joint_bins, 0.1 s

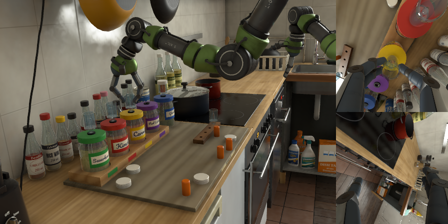R joints 37 -21 141 0 -111 -1, 352 -423 229, 61 -44 -65, 53 -38 76, 126, tips 0 -75 146, 12 74 147, -12 74 147. L joints 4 24 88 -17 -79 -153, 651 285 192, -5 -3 -100, 84 54 -6, 25, tips 0 21 143, 12 -20 146, -12 -22 146. Torso joints 815. Base. Camera -113 1100 460, 57 -77 -28, -81 -58 -6

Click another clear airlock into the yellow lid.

128 128 128 128 128 128 255 128 128 128 128 128 128 128 128 128 128 128 129 128 127 128 21 128 128 128 128 128 128 128 128 128 128 128 128 128
